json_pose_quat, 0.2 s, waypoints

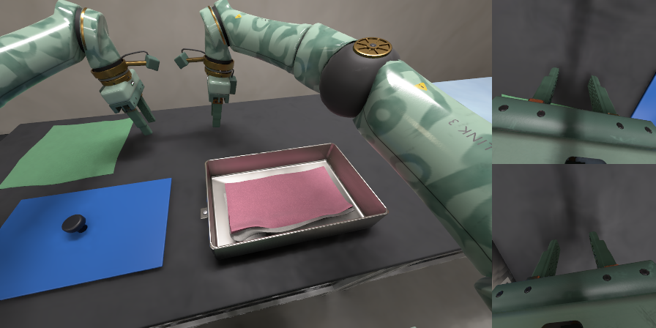R 681 -22 57, 0 18 -98, 100 -2 0, 48. L 683 160 58, 0 -15 -99, -100 2 0, 48. Base. Camera 227 -17 344, 66 -14 -74, -20 -98 0
{"right": {"position": [0.681, -0.022, 0.057], "rotation": [0.062, -0.710, -0.698, -0.062], "gripper": 0.048}, "left": {"position": [0.683, 0.160, 0.058], "rotation": [0.054, 0.699, -0.711, 0.055], "gripper": 0.048}, "base": [0.000, 0.000, 0.000]}

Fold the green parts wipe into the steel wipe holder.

{"right": {"rotation": [0.062, -0.711, -0.698, -0.062]}, "left": {"position": [0.683, 0.161, 0.058]}, "base": [0.003, 0.056, 0.000]}
